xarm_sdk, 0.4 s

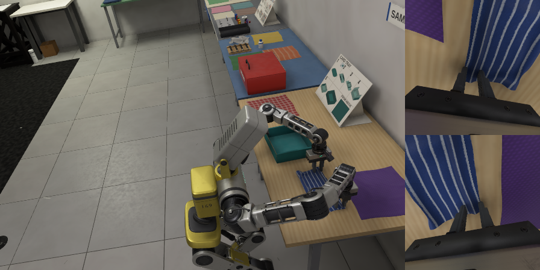R 520 -96 815, 0 4 -100, 100 6 0, 27. L 504 141 814, 0 -3 -100, -100 -7 0, 24. Base. Camera 12 -1025 2006, -4 80 -59, 99 -7 -15
right.set_servo_cartesian([519.5, -95.9, 814.9, 180.0, -2.1, 93.5])
right.set_gripper_position(208)
left.set_servo_cartesian([503.6, 141.4, 814.2, 179.9, -2.0, -86.2])
left.set_gripper_position(188)
base.move(0.0, 0.0, 0.0)

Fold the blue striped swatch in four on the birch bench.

right.set_servo_cartesian([519.8, -94.9, 830.4, 179.9, -2.1, 93.5])
right.set_gripper_position(231)
left.set_servo_cartesian([504.7, 141.1, 828.6, 179.9, -2.0, -86.3])
left.set_gripper_position(235)
